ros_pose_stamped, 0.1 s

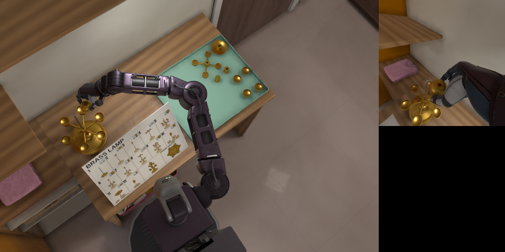R 574 53 365, -19 38 -91, 90 44 -1, 23, tips 13 14 105, 13 61 105, 5 38 53, -8 35 47, -19 35 43. Base. Camera -15 79 1688, 23 -22 -95, -54 -84 6
pose: {position: {x: 0.5739, y: 0.0526, z: 0.3645}, orientation: {x: -0.517, y: -0.828, z: -0.112, w: 0.186}}
gripper: {position: 0.0226}
thumb: {thumb_x: 0.0130, thumb_y: 0.0142, thumb_z: 0.1046}
index: {index_x: 0.0132, index_y: 0.0612, index_z: 0.1052}
middle: {middle_x: 0.0052, middle_y: 0.0377, middle_z: 0.0532}
ring: {ring_x: -0.0083, ring_y: 0.0355, ring_z: 0.0468}
little: {little_x: -0.0186, little_y: 0.0352, little_z: 0.0426}
base: {forward: 0.0000, left: 0.0000, turn_left: 0.000}

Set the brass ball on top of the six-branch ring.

pose: {position: {x: 0.5860, y: 0.0950, z: 0.3588}, orientation: {x: -0.524, y: -0.824, z: -0.115, w: 0.182}}
gripper: {position: 0.0072}
thumb: {thumb_x: 0.0158, thumb_y: 0.0394, thumb_z: 0.0984}
index: {index_x: 0.0158, index_y: 0.0381, index_z: 0.0979}
middle: {middle_x: 0.0052, middle_y: 0.0378, middle_z: 0.0531}
ring: {ring_x: -0.0084, ring_y: 0.0352, ring_z: 0.0470}
little: {little_x: -0.0184, little_y: 0.0353, little_z: 0.0426}
